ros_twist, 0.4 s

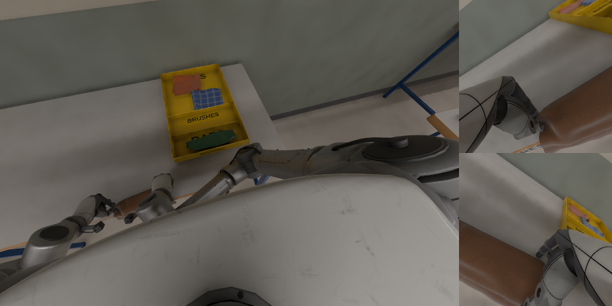R 324 189 819, 0 7 -100, 100 -2 0, 58, tips 10 0 134, 16 102 136, 6 48 80, -11 43 71. L 322 399 817, 1 -7 -100, -99 -11 0, 0, tips 17 -41 135, 18 -54 135, 7 -48 68, -11 -47 60. Base. Camera 112 -16 1462, 41 -14 -90, -31 -95 0

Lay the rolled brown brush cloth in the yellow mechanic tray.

right_twist: {linear: {x: 0.001, y: 0.000, z: -0.002}, angular: {x: 0.00, y: 0.00, z: 0.00}}
right_gripper: {position: 0.053}
right_thumb: {thumb_x: 0.004, thumb_y: 0.011, thumb_z: 0.000}
right_index: {index_x: 0.000, index_y: -0.012, index_z: 0.000}
right_middle: {middle_x: 0.000, middle_y: 0.000, middle_z: 0.000}
right_ring: {ring_x: 0.000, ring_y: 0.000, ring_z: 0.000}
left_twist: {linear: {x: 0.000, y: 0.000, z: 0.000}, angular: {x: 0.00, y: 0.00, z: 0.00}}
left_gripper: {position: 0.001}
left_thumb: {thumb_x: 0.000, thumb_y: 0.000, thumb_z: 0.000}
left_index: {index_x: 0.000, index_y: 0.000, index_z: 0.000}
left_middle: {middle_x: 0.000, middle_y: 0.000, middle_z: 0.000}
left_ring: {ring_x: 0.000, ring_y: 0.000, ring_z: 0.000}
cmd_vel: {linear: {x: 0.000, y: 0.000}, angular: {z: 0.000}}
